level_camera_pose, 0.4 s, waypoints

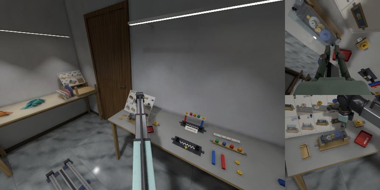R -29 639 929, 0 100 0, 96 0 29, 13. Camera 771, 0 40 92, 100 0 0
R493660482500600500596500529013

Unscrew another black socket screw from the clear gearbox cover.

R493666482500600500596500529013
